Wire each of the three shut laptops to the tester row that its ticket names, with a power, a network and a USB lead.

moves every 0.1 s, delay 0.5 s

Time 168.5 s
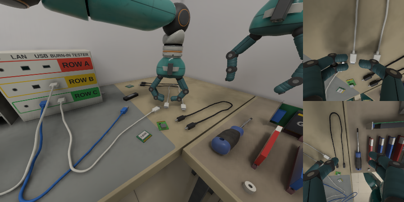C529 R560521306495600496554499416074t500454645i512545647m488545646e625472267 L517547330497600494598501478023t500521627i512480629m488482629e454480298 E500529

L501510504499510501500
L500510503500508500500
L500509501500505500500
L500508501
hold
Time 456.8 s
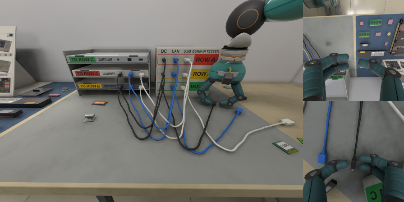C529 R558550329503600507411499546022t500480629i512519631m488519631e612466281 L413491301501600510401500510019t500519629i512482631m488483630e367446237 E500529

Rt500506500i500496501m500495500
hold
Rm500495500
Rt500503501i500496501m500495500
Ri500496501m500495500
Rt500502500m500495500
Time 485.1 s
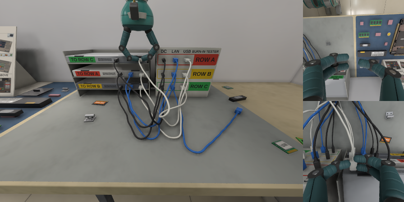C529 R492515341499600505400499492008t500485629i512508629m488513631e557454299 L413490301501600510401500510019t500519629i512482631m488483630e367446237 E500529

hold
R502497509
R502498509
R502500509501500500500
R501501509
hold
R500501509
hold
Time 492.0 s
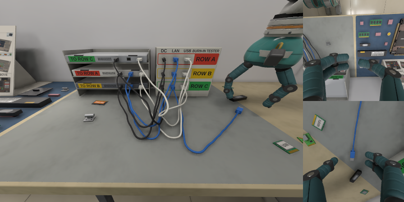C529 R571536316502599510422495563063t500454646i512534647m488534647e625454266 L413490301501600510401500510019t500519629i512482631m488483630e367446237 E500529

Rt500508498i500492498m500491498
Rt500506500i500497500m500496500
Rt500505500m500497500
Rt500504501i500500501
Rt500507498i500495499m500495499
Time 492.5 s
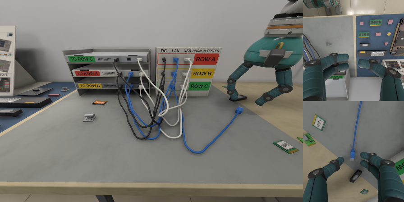C529 R571536316502599510422495563037t500470646i512524647m488524647e625454266 L413490301501600510401500510019t500519629i512482631m488483630e367446237 E500529

Rt500518493i500486495m500486495
Rt500501500i500501500m500501500
hold
Ri500508503
hold
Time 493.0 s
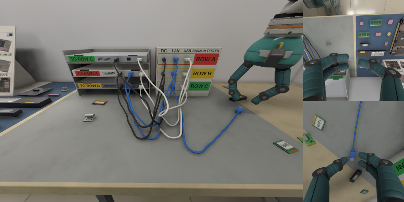C529 R571536316502599510422495563025t500477646i512520647m488519646e625454266 L413490301501600510401500510019t500519629i512482631m488483630e367446237 E500529

hold
R500508500500499500500
R501515499501498500500
R501518499
R500515500500499500500
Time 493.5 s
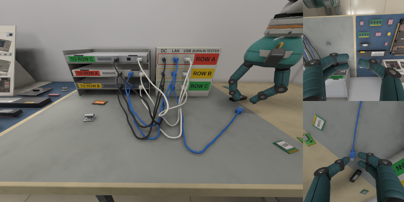C529 R571536316502599510422495563021t500480645i512519646m488518646e625454266 L413490301501600510401500510019t500519629i512482631m488483630e367446237 E500529

R500513500
R500511500
R500510500
R500509500
R500507500
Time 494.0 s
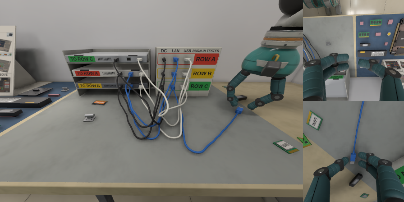C529 R571541316502599511421495561022t500480645i512519647m488519646e625456267 L413490301501600510401500510019t500519629i512482631m488483630e367446237 E500529

R500505500
hold
R500505500
Rt500499501
hold
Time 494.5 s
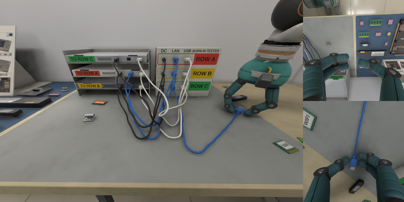C529 R571547316502599510421495561022t500480645i512519647m488519646e624459268 L413490301501600510401500510019t500519629i512482631m488483630e367446237 E500529

Rt500503501i500496500m500497501
Rt500504501i500495500m500496501
R500504500
Rt500505500i500495500m500494500
Rt500505500i500495500m500494500
Rt500506500i500495500m500494500
Ri500495500m500494500
Rt500501500i500495500m500498499
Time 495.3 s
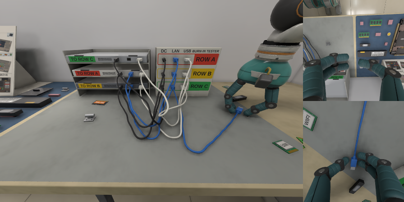C529 R571547316503599510421496561017t500482646i512516647m488516647e624459269 L413490301501600510401500510019t500519629i512482631m488483630e368446237 E500529

Ri500494499
Ri500496499
Rt500508498i500496498m500494498
Rt500513496i500493497m500490497
Rt500516493i500490495m500487495
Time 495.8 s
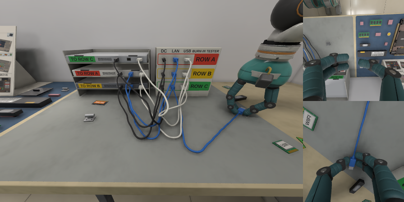C529 R571546316503599510421496561010t500483646i512511647m488511648e624459269 L413490301501600510401500510019t500519629i512482631m488483630e367446237 E500529

Rt500516494
Rt500515494
R499500500i500491496
R499494500
R499486501e501491497
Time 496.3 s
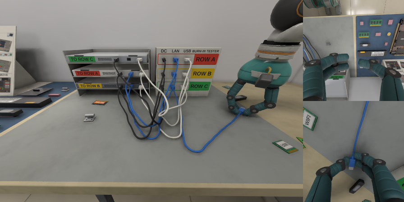C529 R571547316503599510421496561008t500483646i512508647m488509647e624459269 L413490301501600510401500510019t500519629i512482631m488483630e367446237 E500529

R499479500e501487496
R497473499500498500500
R495465499500497500500
R491461498500496500500
R485462495500493500500
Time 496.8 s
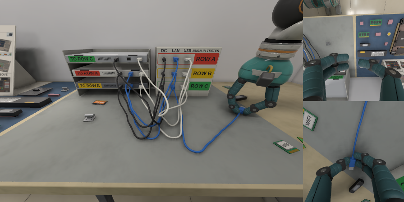C529 R571545316502599510421495561007t500484645i512508646m488509647e625459268 L413490301501600510401500510019t500519629i512482631m488483630e367446237 E500529

R479464491500491500500
R474466488500489500500
R472468487499488500500e489486509
R471469487499487500500e487485510
R469470488500487500500e486485511 Le501497499
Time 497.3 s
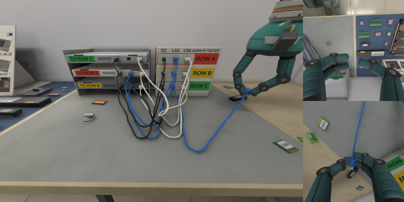C529 R568527315502599511418495557007t500484645i512508646m488509647e625452265 L413490301501600510401500510019t500519629i512482631m488483630e367446237 E500529

R467474489500487500500e482487514
R465477492500486500500
R461479495500486500500
R459485495499486500500
R458485496499486500500
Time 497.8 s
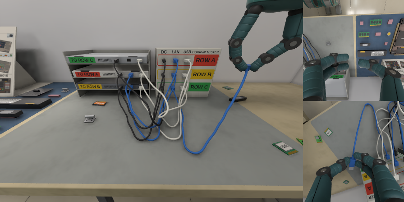C529 R553511309499599511408495538007t500484645i512508646m488509647e621445268 L413491301501600510401500510019t500519629i512482631m488483630e367446237 E500529

R458485497500486501500
R458486499500486501500e466492518
R457491502500487501500e463492517 Le500502501
R456495505500488500500
R456500508500490500500
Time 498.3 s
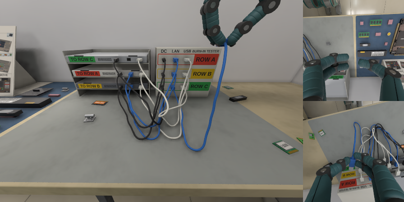C529 R533499305497599510401496513007t500484645i512508646m488509647e609439278 L413491301501600510401500510019t500519629i512482631m488483630e368445237 E500529

R456499509501490501500
R458503512500492501500
R461506517500495500500
R466511523e464508508
R469515527e465508506
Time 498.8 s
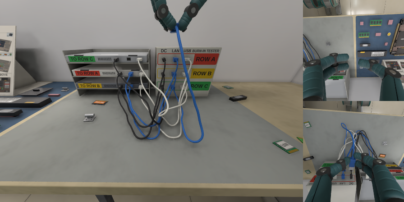C529 R510493305495599509401496489007t500484645i512508646m488509647e589436288 L413490301501600509401500510019t500519629i512482631m488483630e368445237 E500529

R475520528501502501500
R483525527
R491525524
R497522519500500500500
R500518514
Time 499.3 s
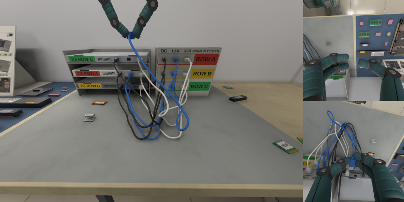C529 R489497314494599508402496479007t500484645i512508646m488509647e568439295 L413490301501600510401500510019t500519629i512482631m488483630e368445237 E500529

R501512511
R500507506
hold
R500501500
hold
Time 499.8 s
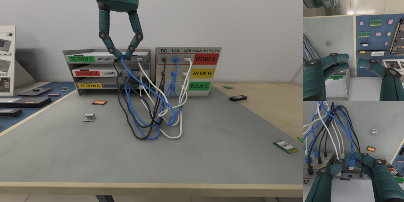C529 R482509327494599508402496481007t500484645i512508646m488509647e557447297 L413490301501600510401500510019t500519629i512482631m488483630e368445237 E500529

hold
R499500506500500501500
R499500511499500502500
R499500512499500502500
R499500512499501502500
R499500510
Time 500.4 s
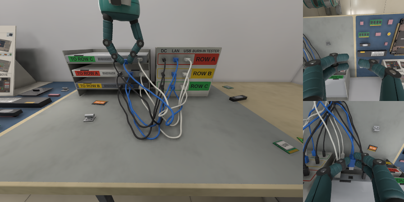C529 R482511329494599508402495481007t500484645i512508646m488509647e556450298 L413490301501600510401500510019t500519629i512482631m488483630e368445237 E500529

R499500508
hold
hold
hold
hold
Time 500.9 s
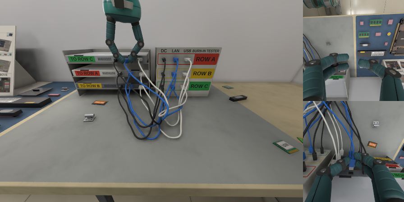C529 R482511335491599507402492482007t500484645i512508646m488509647e555452298 L413490301501600510401500510019t500519629i512482631m488483630e368445237 E500529

R500499501
R500498502500499500500
R499499503
R500500504
R500500504
R500500504
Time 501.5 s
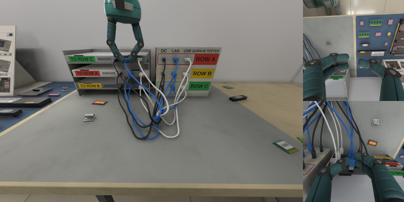C529 R482511336491599507402492482007t500484645i512508646m488509647e554452298 L413490301501600510401500510019t500519629i512482631m488483630e368445237 E500529

R500500505
R501500505
R501500504
hold
hold
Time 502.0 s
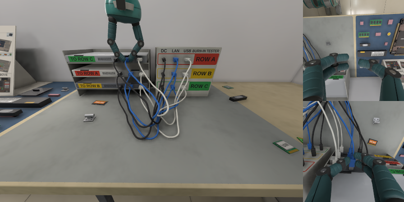C529 R481511338491599507402492481007t500484645i512508646m488509647e553452298 L413490301501600510401500510019t500519629i512482631m488483630e368445237 E500529

hold
R500500502t500518493i500488495m500486494
Rt500528486i500481490m500478489
R500500504t500534480i500475486m500472485
R500500505t500534479m500472484
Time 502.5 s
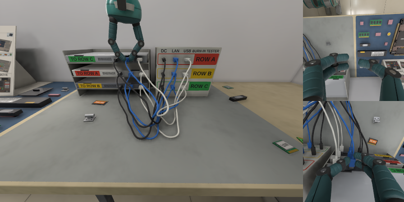C529 R482511339491599506402492481007t500484645i512508646m488509647e552453298 L413490301501600510401500510019t500519629i512482631m488483630e368445237 E500529

R500500506i500475485
R500500507
R501499508
R501499509
hold
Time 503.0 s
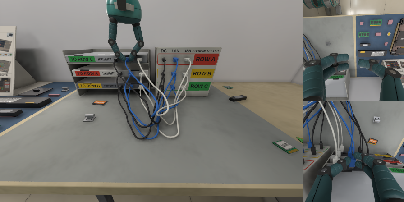C529 R482511339491599506402492481006t500486645i512508646m488509647e552453298 L413490301501600510401500510019t500519629i512482631m488483630e367445237 E500529

hold
R500499510
R500499511
hold
R501500511
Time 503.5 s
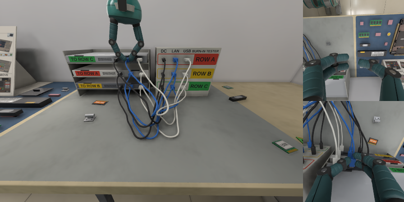C529 R482511340491599505402492480005t500486645i512507645m488509647e551453299 L413490301501600510401500510019t500519629i512482631m488483630e367445237 E500529

hold
hold
R501498511
R502497512
R502498512e497495500
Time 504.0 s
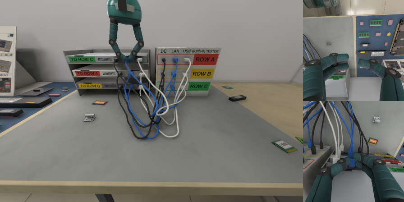C529 R481511340491599505402492481004t500486645i512505644m488509647e550454299 L413490301501600510401500510019t500519629i512482631m488483630e367445237 E500529

R501500510
R500500509
R500501509
R499502509
R499502509
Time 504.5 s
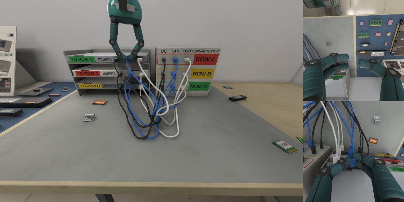C529 R482511341491599505402492481004t500486645i512505644m488510647e551454299 L413490301501600510401500510019t500519629i512482631m488483630e368445237 E500529

R499501509
R499499509
hold
R500499509
hold
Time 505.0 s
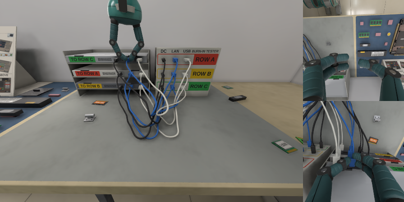C529 R481511341491599505402492481004t500486645i512505644m488509647e550453298 L413490301501600510401500510019t500519629i512482631m488483630e367445237 E500529

hold
hold
R500500510
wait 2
R500500506t500530482i500481490m500475486
R499500502t500517491i500494497m500488493
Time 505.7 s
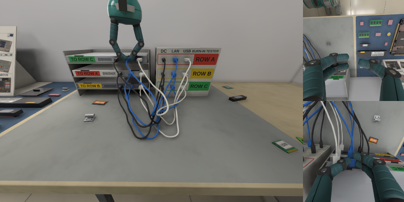C529 R482511341491599505402492481004t500486645i512505644m488509647e550453298 L413490301501600510401500510019t500519629i512482631m488483630e367445237 E500529

R499500502t500500499i500508502m500504499
Rt500494501i500514503m500510500
R499500502t500494501i500516504m500510500
R499499500t500494500i500513502m500508500
R500494499t500497500i500504501m500503500
R502488498t500500499
R502484494t500501500i500498500
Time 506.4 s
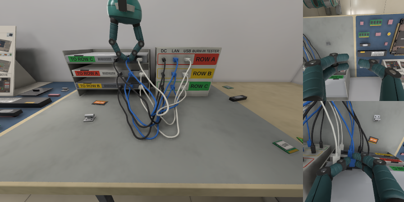C529 R482511341491599506402492481006t500485645i512506644m488510647e551453298 L413490301501600510401500510019t500519629i512482631m488483630e367445237 E500529

R501481489
R503477479
R510475471500500499500e520478496
R525479470500501499500
R539487473500501499500
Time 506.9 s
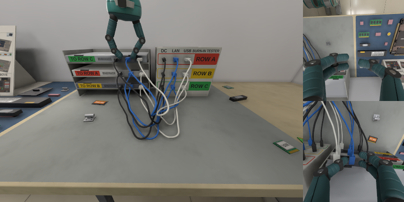C529 R482508341491599507402492481025t500478645i512521647m488520647e551451298 L413490301501600510401500510019t500519629i512482631m488483630e368445237 E500529

R548493475500501498500
R551494476e550491489
R552495476500501498500e551492485
R552495476500501498500e548493482
R552495477499501498500e547495479
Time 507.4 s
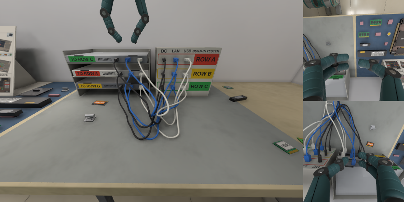C529 R487497329492599508402493481023t500479645i512520647m488520647e561443296 L413490301501600510401500510019t500519629i512482631m488483630e368445237 E500529

R552494477499501498500e546496475
R551495477500501497500e546498472
R549494477e542498469
R541496481500501498500e534499472
R529497487e523500479
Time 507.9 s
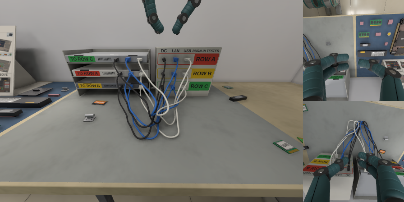C529 R514494316494599510402496483023t500479645i512520647m488520647e589438289 L413490301501600510401500510019t500519629i512482631m488483630e368445237 E500529

R514497494
hold
hold
hold
R487500498t500496500i500504500m500504500 L523500500500501500500t500504500i500496499m500495500
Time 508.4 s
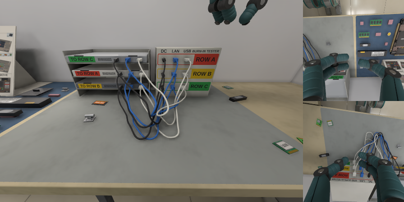C529 R540491304498599510401499485023t500479645i512520647m488520647e612437274 L413491301501600509401500510019t500519629i512482631m488483630e367445237 E500529

R474500495t500488500i500512500m500512500 L547500499t500513501i500487500m500487501
R468500495t500480500i500520500m500520500 L556500500500501500500t500517505i500479509m500479509
R470500495t500475500i500526500m500526500 L556500500500501500500t500520513i500476516m500476516
R481500496t500472500i500528499m500528500 L557500500500501500500t500528515i500475514m500475514
Rt500472500i500529499m500529500 L556500499500501500500t500529511i500473508m500472508
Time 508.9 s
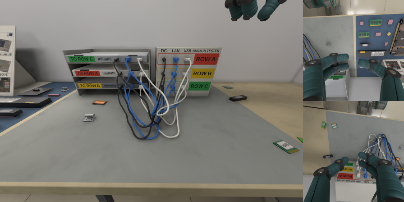C529 R543490303498599510401500485023t500479645i512520647m488520647e615437271 L413490301501600510401500510019t500519629i512482631m488483630e368445237 E500529

R500500500t500472499i500529499m500528499 L556500499500502500500t500530504i500472502m500472502
Rt500481499i500519499 L556500499t500522500i500478500m500478500e538501544
Ri500511499 L556501500e542497540
Ri500503500 L551500500500501499500
Rt500499500m500501500 L532500499t500501500
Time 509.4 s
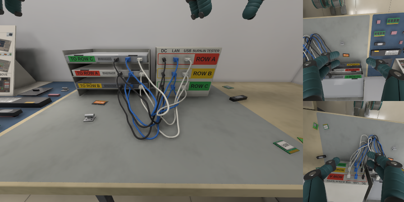C529 R530490300499600510401500485075t500453646i512545648m488546647e604435279 L440490301501600510401499512070t500543641i512455645m488455645e376451261 E500529

L511500499
hold
hold
hold
hold
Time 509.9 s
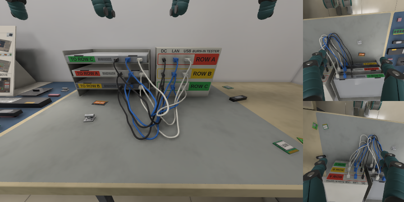C529 R530490300498599510401500485126t500426645i512574646m488573646e604435279 L469490300501600510401499514126t500575645i512426647m488426646e397451284 E500529

hold
hold
hold
hold
hold
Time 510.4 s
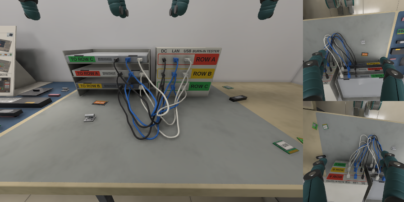C529 R530490300498599510401500485126t500425645i512574647m488574646e604435279 L472490300501599510401500515126t500575645i512426647m488426647e400451285 E500529

hold
hold
hold
hold
hold
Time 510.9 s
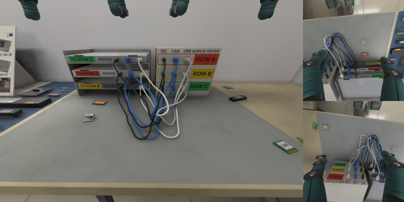C529 R530490300498599510401500485126t500425645i512574647m488574646e604435279 L472490300501599510401500515126t500575645i512426647m488426647e399451285 E500529

hold
hold
hold
hold
hold
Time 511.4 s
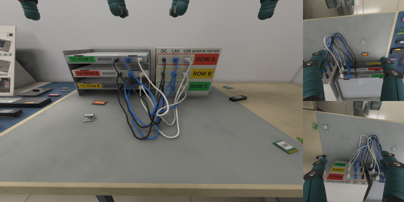C529 R530490300498599510401500485126t500425645i512574647m488574646e604435279 L472490300501599510401500515126t500575645i512426647m488426647e399451285 E500529

done
